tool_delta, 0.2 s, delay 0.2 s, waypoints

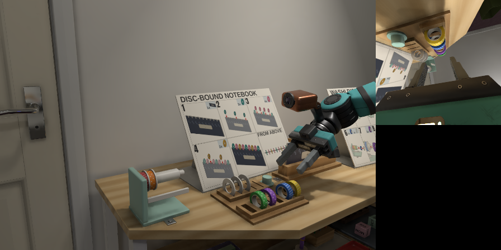R 274 270 708, -71 57 -41, 50 0 -86, 56. Base. Camera 371, 0 22 97, 100 0 0

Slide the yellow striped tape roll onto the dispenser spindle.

R510505492500501500500 B500500500
